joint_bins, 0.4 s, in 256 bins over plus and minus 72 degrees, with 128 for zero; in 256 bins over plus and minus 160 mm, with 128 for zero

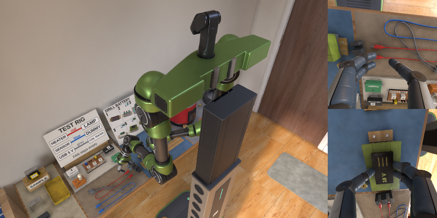R joints -50 -3 79 -36 -54 -115, 365 45 58, -2 0 -100, -100 -2 2, 38, tips 0 -25 144, 12 30 146, -12 30 146. L joints -5 -14 95 -40 -86 -81, 361 268 90, 0 0 -100, 0 100 0, 27, tips 0 23 145, 12 -21 147, -12 -22 147. Torso joints 814. Base. Camera -474 640 1409, 57 -48 -67, -66 -75 -2

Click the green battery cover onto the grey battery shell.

128 129 125 127 130 129 47 128 128 128 128 128 128 128 128 128 128 128 128 128 128 128 55 128 128 128 128 128 128 128 128 128 128 128 128 128
